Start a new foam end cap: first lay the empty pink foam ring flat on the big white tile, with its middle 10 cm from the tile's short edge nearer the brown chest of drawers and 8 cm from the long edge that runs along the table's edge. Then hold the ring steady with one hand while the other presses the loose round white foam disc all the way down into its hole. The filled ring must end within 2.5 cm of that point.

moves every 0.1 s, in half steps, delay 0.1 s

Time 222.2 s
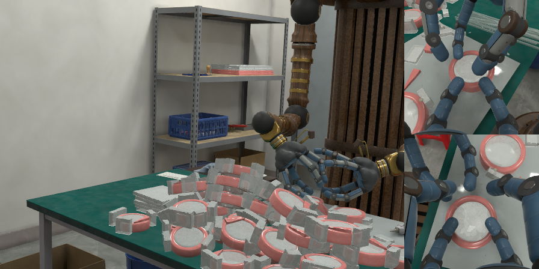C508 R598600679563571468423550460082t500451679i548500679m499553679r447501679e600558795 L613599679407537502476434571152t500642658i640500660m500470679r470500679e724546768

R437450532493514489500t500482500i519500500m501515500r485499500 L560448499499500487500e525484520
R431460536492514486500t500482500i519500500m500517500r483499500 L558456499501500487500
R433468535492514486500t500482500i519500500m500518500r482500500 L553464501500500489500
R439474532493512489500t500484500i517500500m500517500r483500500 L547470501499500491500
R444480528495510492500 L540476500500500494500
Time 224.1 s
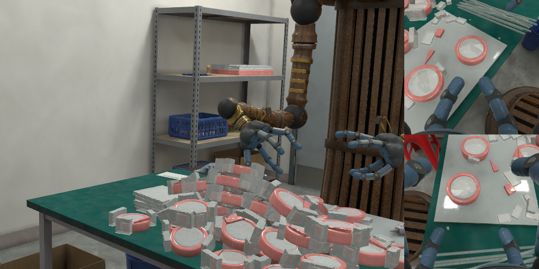C508 R571585691565557450425558469149t500416679i584500679m500584679r416500679e599558798 L632585679413550502467439572152t500642658i640500660m500470679r471500679e730541774

done
